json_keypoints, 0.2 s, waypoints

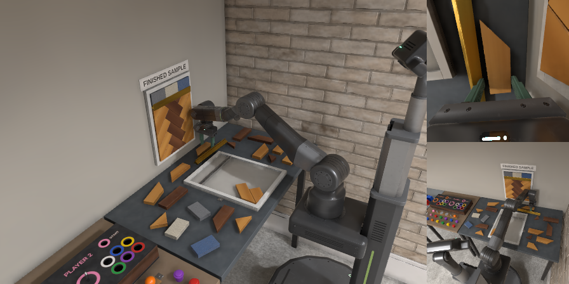R 780 -194 25, 4 0 -100, 100 -2 4, 60. Base. Camera -152 1126 946, 49 -72 -49, -84 -54 -5
{"arm": {"points": [774.4, -193.2, 144.5, 740.0, -193.0, 22.8, 819.6, -194.7, 26.4]}, "base": [0.0, 0.0, 0.000]}

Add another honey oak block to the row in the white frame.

{"arm": {"points": [777.1, -193.4, 144.6, 737.8, -192.9, 24.4, 817.5, -194.6, 24.8]}, "base": [0.1, -0.1, 0.001]}
